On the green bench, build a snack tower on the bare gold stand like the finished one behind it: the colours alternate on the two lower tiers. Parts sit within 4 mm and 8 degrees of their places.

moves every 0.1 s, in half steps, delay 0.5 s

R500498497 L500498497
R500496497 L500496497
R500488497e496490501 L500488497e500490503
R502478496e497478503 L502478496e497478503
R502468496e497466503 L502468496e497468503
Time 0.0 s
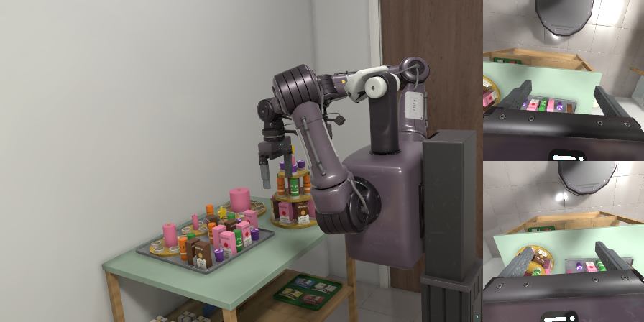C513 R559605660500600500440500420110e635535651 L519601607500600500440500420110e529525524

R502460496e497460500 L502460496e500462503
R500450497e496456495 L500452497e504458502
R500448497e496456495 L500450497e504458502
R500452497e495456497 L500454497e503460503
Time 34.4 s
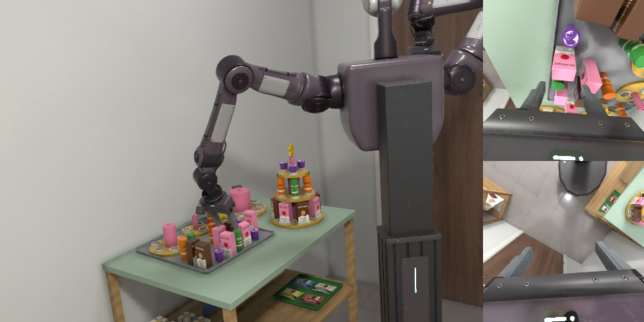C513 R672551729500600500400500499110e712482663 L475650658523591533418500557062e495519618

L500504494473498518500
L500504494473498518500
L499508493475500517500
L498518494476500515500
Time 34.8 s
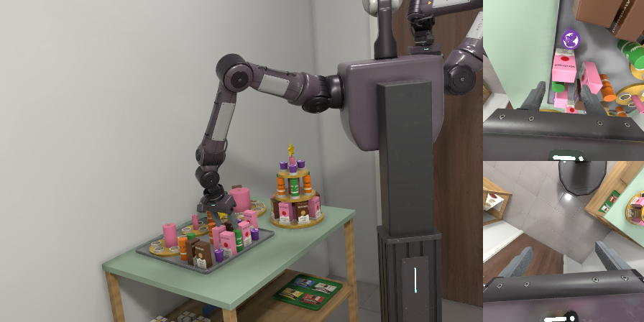C513 R672550729500600500400500499110e712482663 L474651658519594528418499557062e495518619

L499538496485500510500
L502554499
L502548499
L502530499500500500478
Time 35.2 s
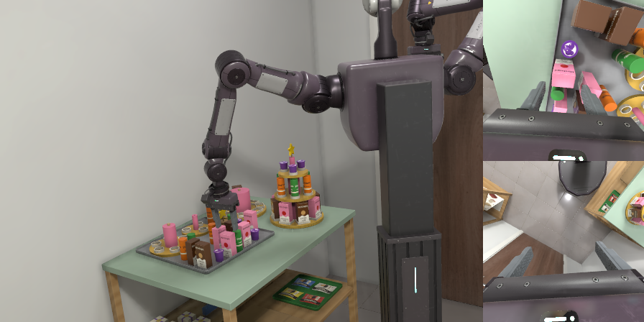C513 R673551729500600500400500499110e712482663 L474653657504600507417500556062e493516625

L502514496
hold
hold
L502498499
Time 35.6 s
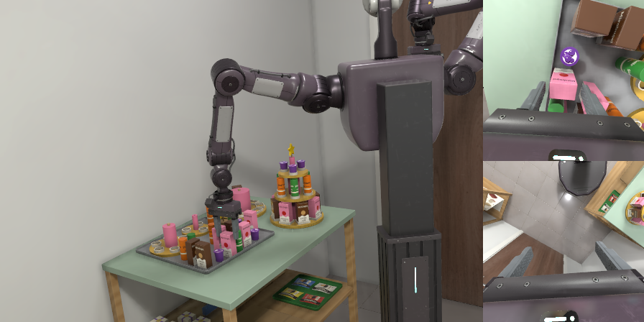C513 R672551729500600500400500499110e712482663 L474662656500600500417500556062e489521630

hold
hold
hold
L502500499501500502496
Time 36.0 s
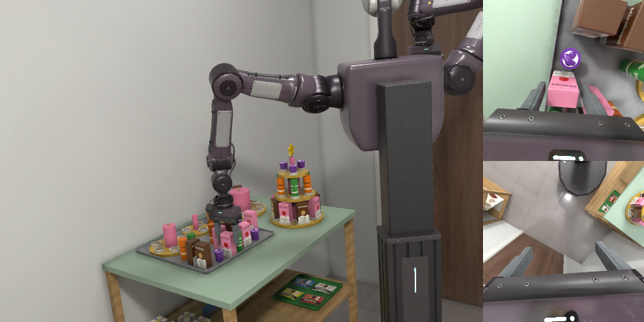C513 R673551729500600500400500499110e712482663 L474665656500600500417500556058e488524633

hold
hold
L502476499
L502452499
L502434499e527458464
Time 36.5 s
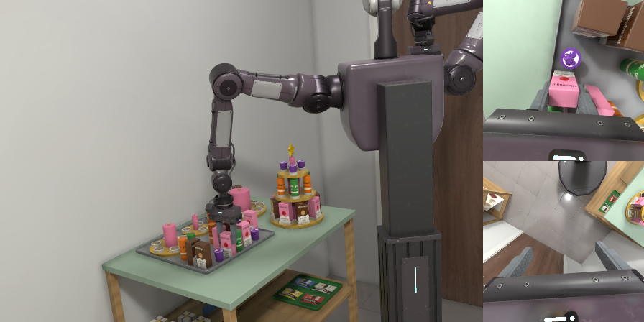C513 R673551729500600500400500499110e712482663 L474665656500600500417500556043e488524633

L503428497
L503442497
L503462497
L502482499
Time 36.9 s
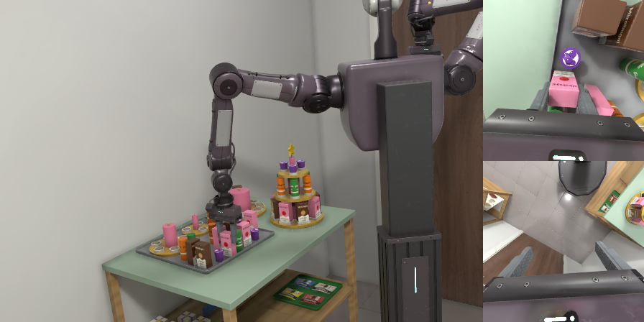C513 R672551729500600500400500499110e712482663 L473661656500600500417500556043e490521630

hold
hold
L502498499
L503494497
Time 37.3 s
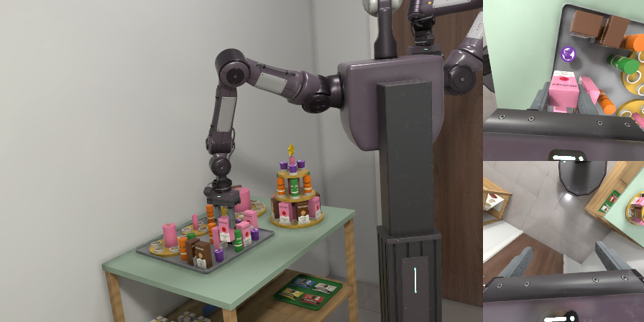C513 R673551729500600500400500499110e712482663 L474648656499600500417499556043e495513624

L503478497
L503462503
L501462520
L500472540
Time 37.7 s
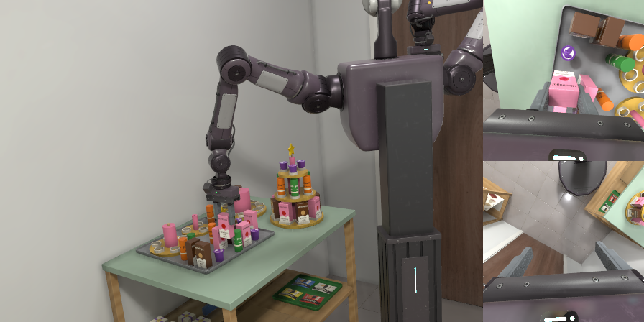C513 R672550729500600500400500499110e712482663 L473647656500600500417500556043e495512624

L499484569
L499492594500502500500
L499496602
L499496602500502500500
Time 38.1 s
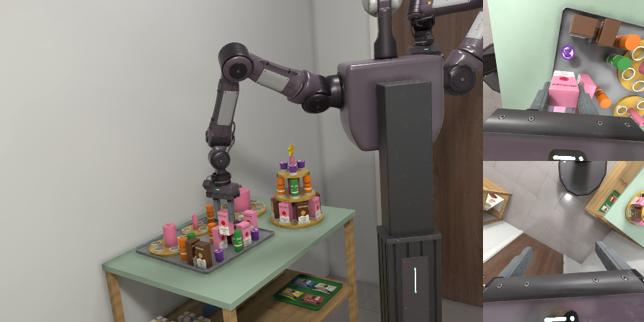C513 R672550729500600500400500499110e712482663 L474643657499600500417499556043e497510623

L500494601
L500492601
L500494601501502502500
L501494602
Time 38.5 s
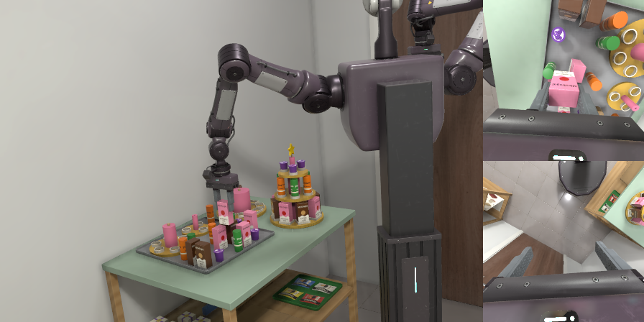C513 R672551729500600500400500499110e712482663 L473639674500600500418500557043e492514629

L500494603500502500500
L499496602500502500500
L497496600501502502500
L500496601501502502500
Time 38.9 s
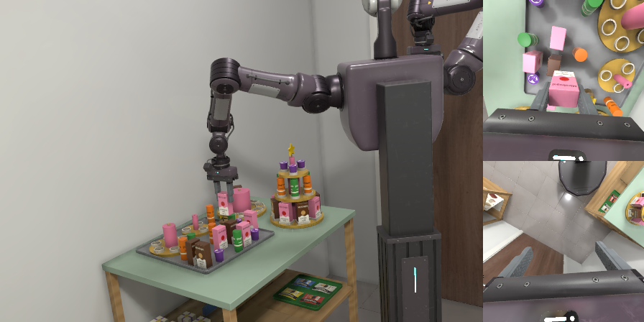C513 R672551729500600500400500499110e712482663 L473638694500600500418500558043e487522637

L502502599
L500514595501502502500e524572598
L500536582e530554596
L501556568501502502500e535546583
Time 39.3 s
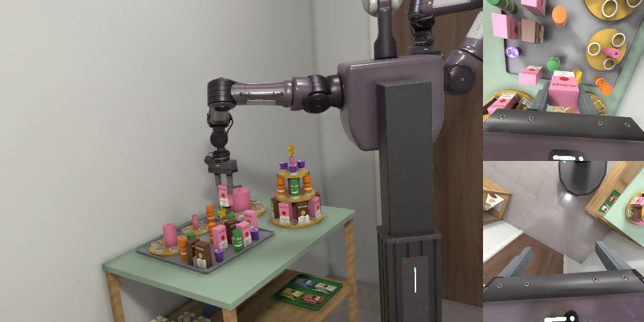C513 R672551729500600500400500499110e712482663 L473638717500600500419500559043e483538651

L500568545e534540566
L500564524
L498548507
L499530498
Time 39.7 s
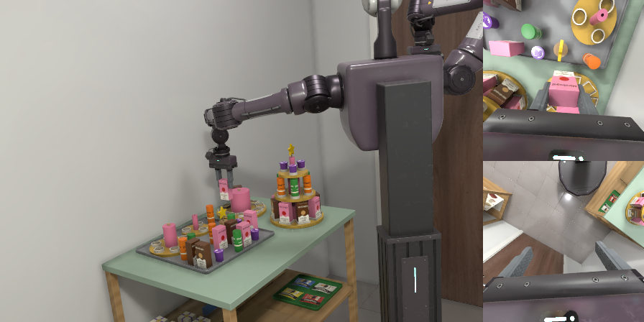C513 R672550729500600500400500499110e712482662 L472641742500600500420500560043e487559674

L500512497
L503502497
hold
hold
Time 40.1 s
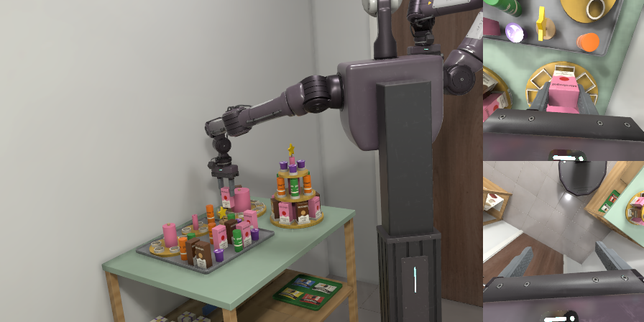C513 R672551729500600500400500499110e712482662 L472655752500600500420500561043e493565684

hold
L503498497
L503502497
L503506497
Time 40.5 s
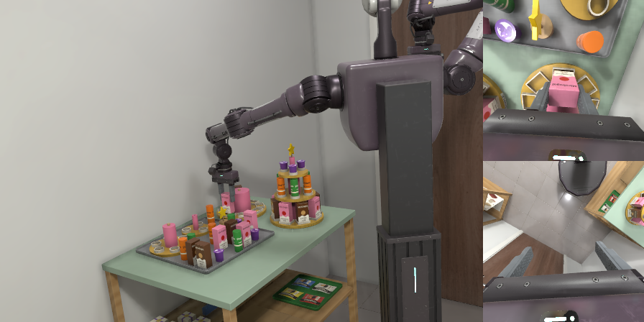C513 R672550729500600500400500499110e712482662 L472658751500600500420500561043e494566684

L503506497
L502506496
L502506496
L503508497
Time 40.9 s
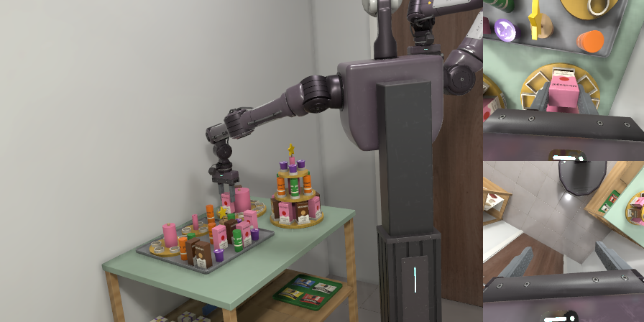C513 R672550729500600500400500499110e712482662 L472659752500600500420500561043e494567684

L503506497
L503502497
L503498497500500500500
hold
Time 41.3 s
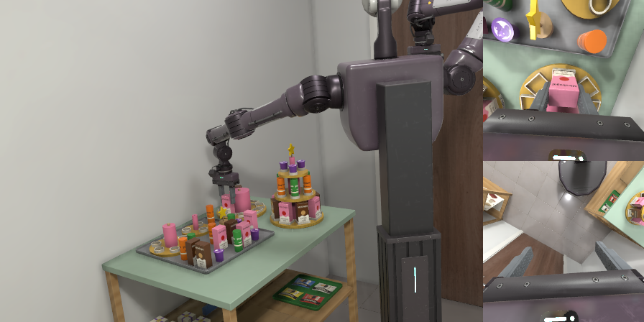C513 R672551729500600500400500499110e712482662 L472661751500600500420500561043e494567685

hold
hold
hold
hold
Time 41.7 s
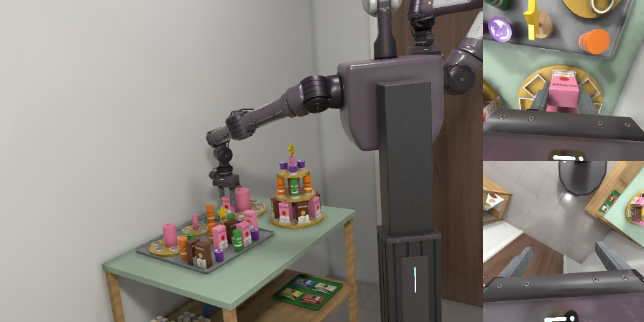C513 R672551729500600500400500499110e712482662 L472662751500600500420500561043e495568685

L503496497
hold
hold
L502496496500500500510
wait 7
L503476497
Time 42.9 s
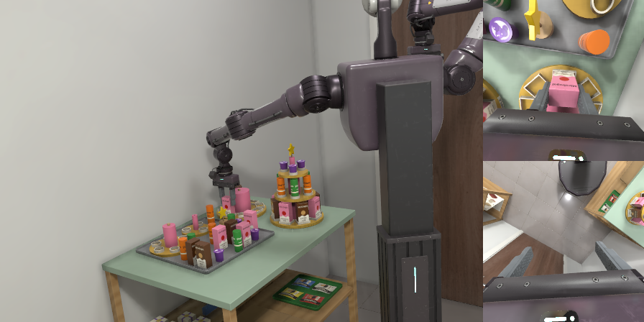C513 R672551729500600500400500499110e712482662 L472662751500600500421500561043e495568685

L503452497
L503432495
L506428489502500499500
L514442477505500496500
L524466458508500493509
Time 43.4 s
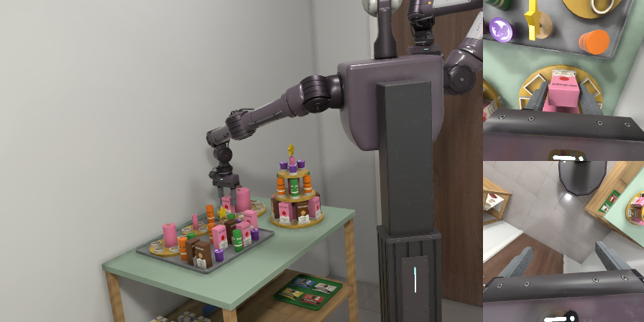C513 R672551729500600500400500499110e712482662 L472662751500600500421500561053e495568685

L534488436515500490500
L541504419518502487500
L549510413519502486500
L553510412521502484500
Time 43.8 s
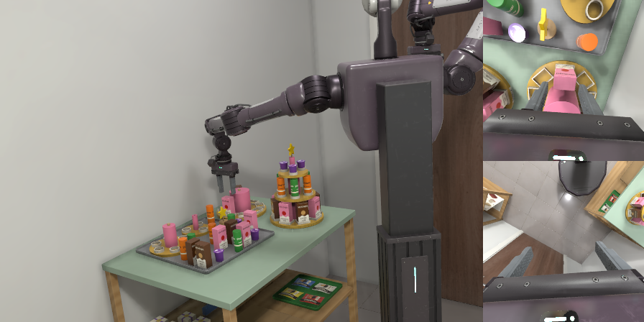C513 R673551729500600500400500499110e712482662 L474647749501600502420500561053e489561678

L554512410520502483500e505400435
L551512413520502483500
L544510422518502484500
L534508433514502488500
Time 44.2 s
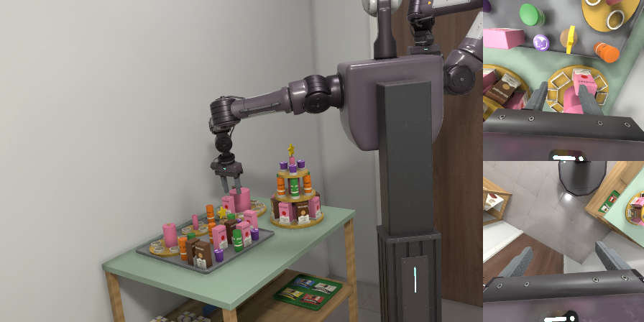C513 R672550729500600500400500499110e712482662 L481647733509599514421499561062e483546657

L525506452511500491500
L516504470506500495500
L508500485503500497500
L503498495
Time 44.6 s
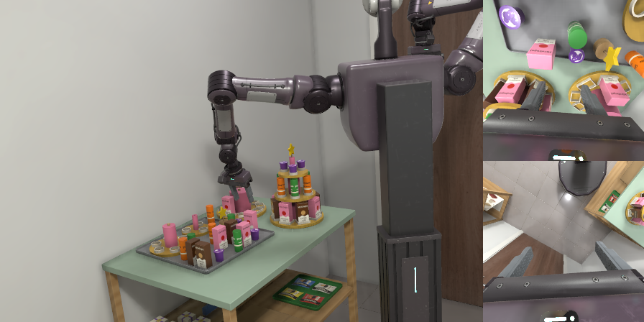C513 R673551729500600500400500499110e712482663 L491649717520595525422500562062e484530647

hold
hold
hold
hold
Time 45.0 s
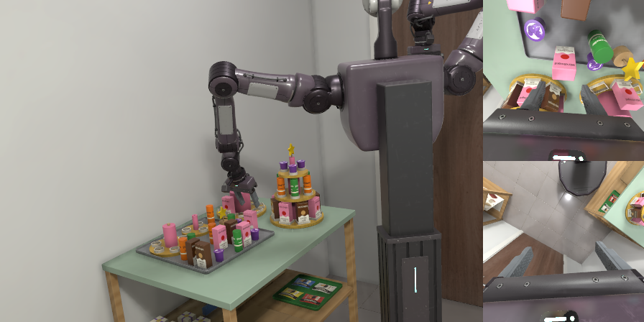C513 R672550729500600500400500499110e712482663 L496650708525591532422500562062e486523643

hold
L502500499
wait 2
L500498497
hold
L500498497497500503500
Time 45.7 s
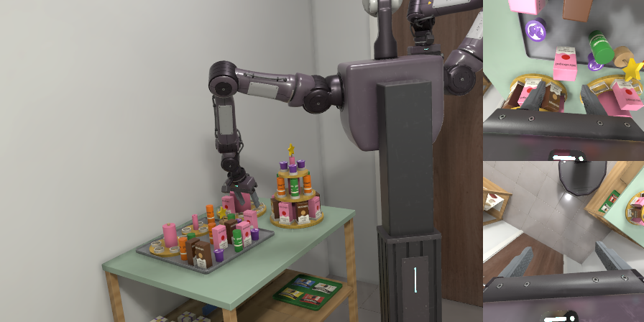C513 R672550729500600500400500499110e712482663 L496650708525591532422500562062e486523643

L500500497492500507500
L502504496486500512500
L502504496480500517500
L500504497476500518500
L498504494475498519500
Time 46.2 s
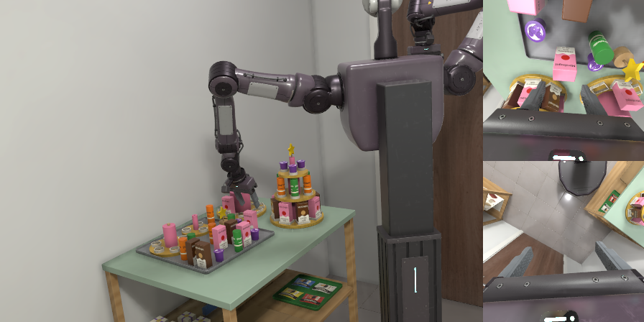C513 R672550729500600500400500499110e712482663 L495650707525592531422500562062e486523643

L498506494475498519500
L499510493476498518500
L499524496482500516500
L500546497491500508500
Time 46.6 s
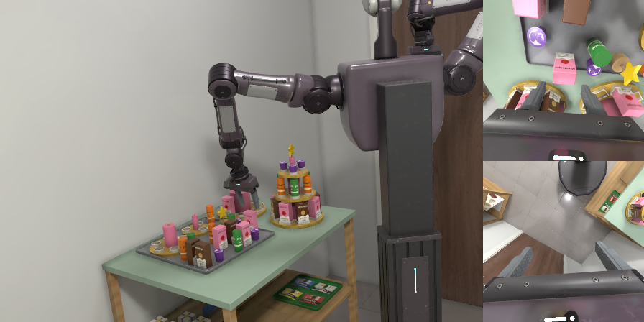C513 R673550729500600500400500499110e712482663 L495651707516597520422500562062e485525644

L502552496
L502540496
L503522497500500500478
L503510497
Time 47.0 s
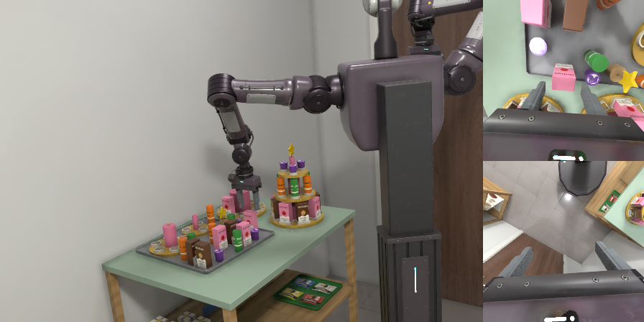C513 R673551729500600500400500499110e712482663 L494655706501600501421500561062e483536651

L502502499
hold
hold
hold
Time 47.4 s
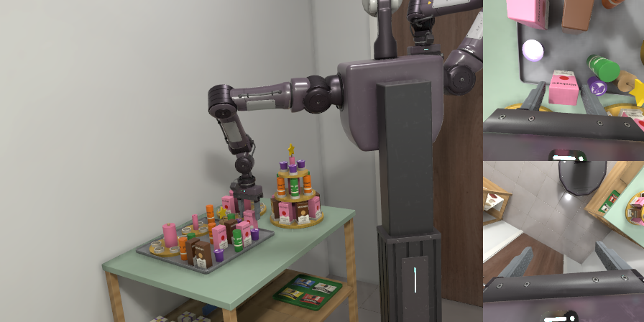C513 R672550729500600500400500499110e712482663 L494664706500600500421500561062e482542653

hold
L502498499501500502496
hold
hold
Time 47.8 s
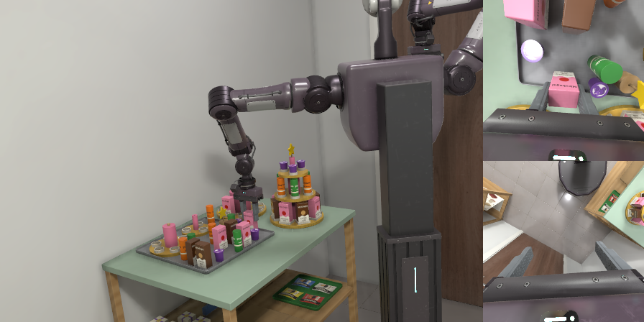C513 R673551729500600500400500499110e712482663 L494665706500600500421500561043e482543654

L502476499
L502456499
L503456497
L503466497
L502480499
L502492499
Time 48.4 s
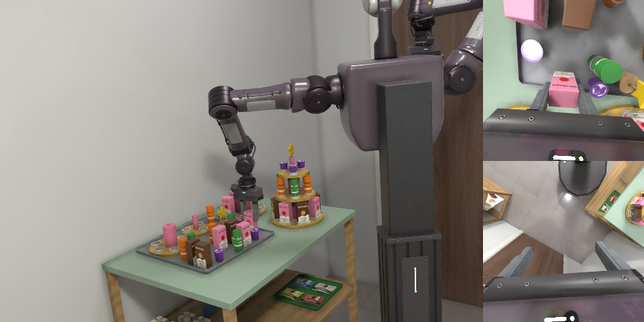C513 R672551729500600500400500499110e712482663 L494664706500600500421500561043e483542653

hold
hold
L504496507500508500500
L504494517500518500500
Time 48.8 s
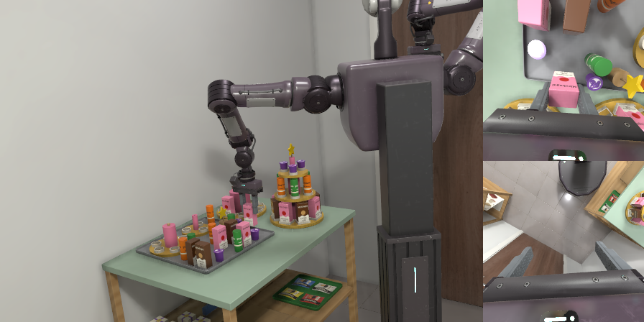C513 R673551729500600500400500499110e712482663 L495657706500600500421500561043e483537651

L505492527500528500500
L506492534500534500500
L507490539500536500500
L507490539500536500500
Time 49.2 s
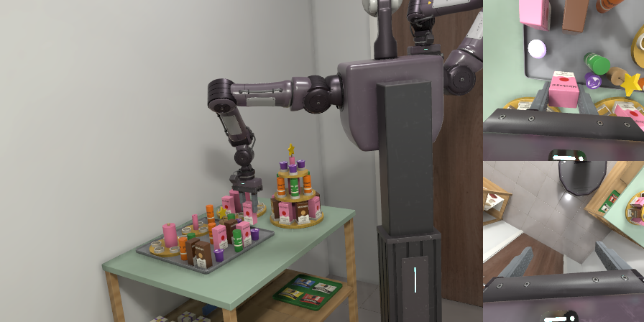C513 R672550729500600500400500499110e712482663 L494656706500600500421500562043e483537651

L507490539500536500500
L507490539501536502500
L507490539501538502500
L507490536500538500500
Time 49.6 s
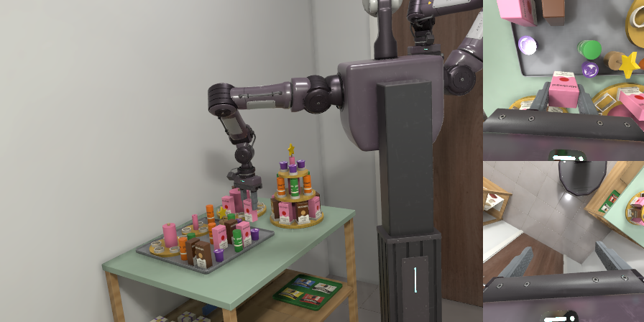C513 R673551729500600500400500499110e712482663 L495655713500600500437500578043e483543654

L507490539500536500500
L507490539500536500500
L507490539500536500500
L507490539501536502500
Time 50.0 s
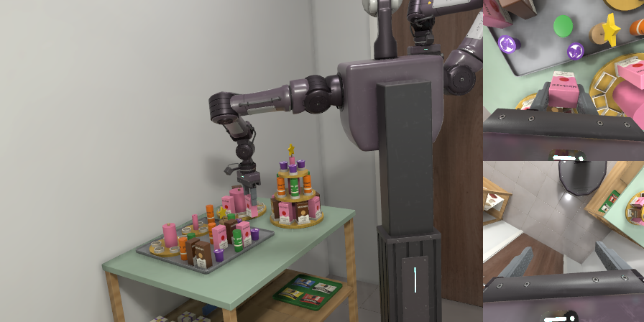C513 R672551729500600500400500499110e712482663 L496653721500600500458500591043e483548657

L507490539501538502500
L507490539500538500500
L507490536500536500500e513516536
L509492537500536500500e513506539
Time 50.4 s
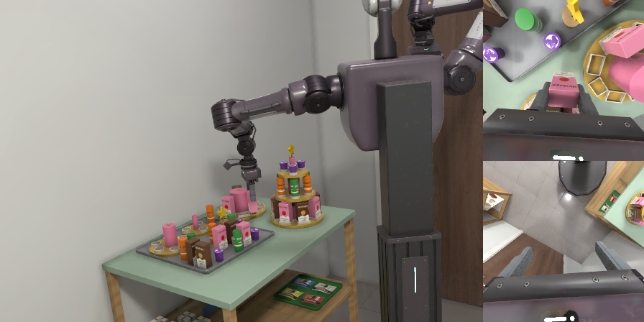C513 R672551729500600500400500499110e712482662 L498652730500600500485500599043e484556663

L507490539501536502500e513498542
L507492539501536502500e514498544
L507496536500536500500e515500542
L506504534500536500500e518502542
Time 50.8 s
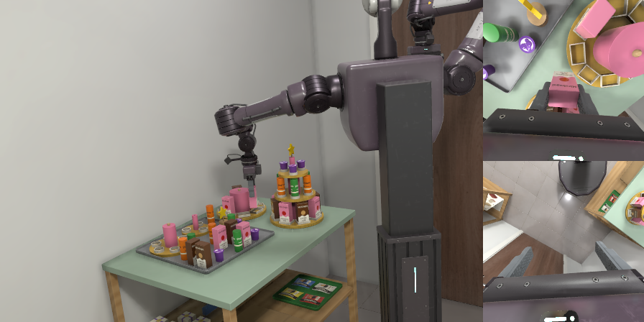C513 R673550729500600500400500499110e712482662 L499650740500600500517500598043e487562672

L505522530501528502500e519508537
L504538520501520502500
L502538509500510500500
L503528500
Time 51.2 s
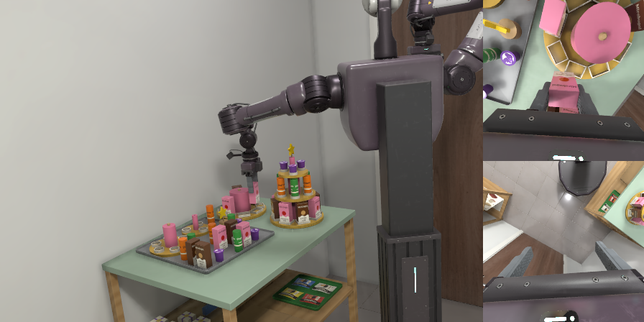C513 R672551729500600500400500499110e712482662 L500649748500600500541500591043e489561678

L503514497
L503502497
hold
hold
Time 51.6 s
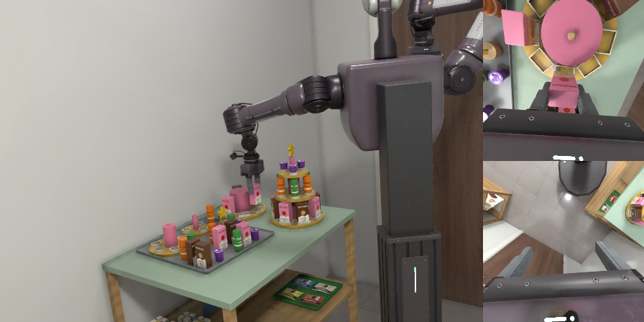C513 R673551729500600500400500499110e712482662 L501654755500600500560501580043e493563685

hold
L500500497
L502504496
L502506496
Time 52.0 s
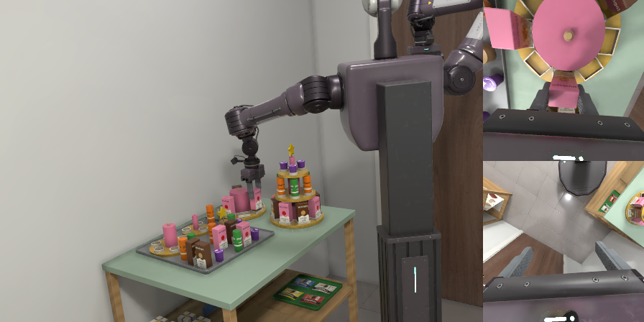C513 R673550729500600500400500499110e712482662 L501658755500600500561500580043e494565686

L502506496
L500506497
L502508499
L504508499
L503506497
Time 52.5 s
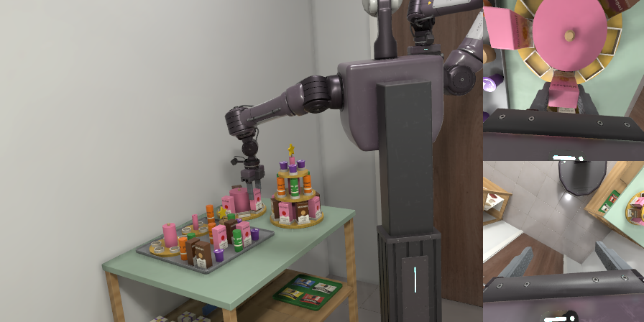C513 R672551729500600500400500499110e712482662 L501659755500600499561500580043e494565686

hold
hold
hold
L502498499500502500510
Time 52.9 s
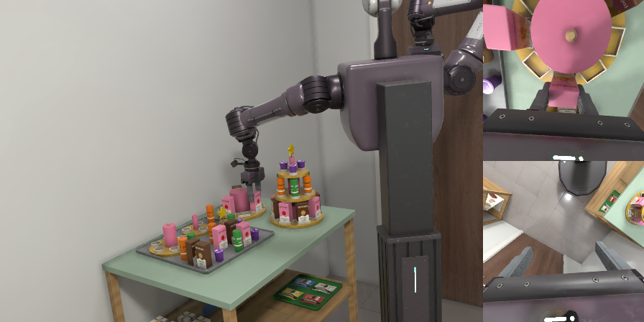C513 R672551729500600500400500499110e712482662 L501661755500600499561500580043e495566687

hold
hold
hold
hold
hold
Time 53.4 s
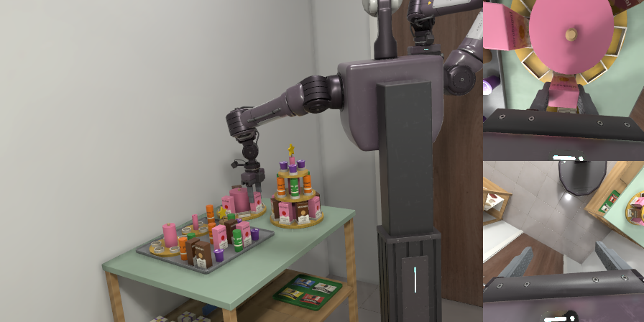C513 R672551729500600500400500499110e712482662 L501662755500600499561500579043e495566687

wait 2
L502474496
L502448496
L500430494
L498426486
L490440467e478462472
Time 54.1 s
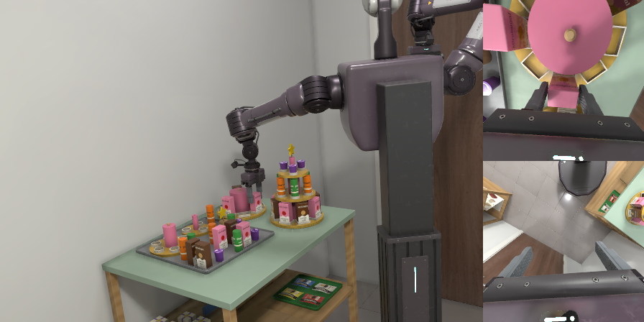C513 R673551729500600500400500499110e712482662 L501662755500600499561500579053e495566687

L480466443500500500495
L470486420
L466500403
L463504397500502500500
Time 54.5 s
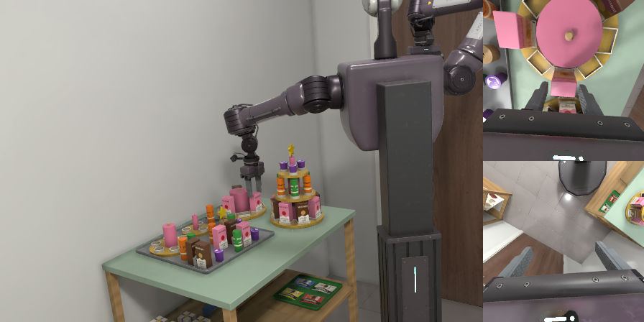C513 R672551729500600500400500499110e712482662 L501653755500600500561500579053e493563685

L462504398
L463504400
L465504398499502498500
L465504398
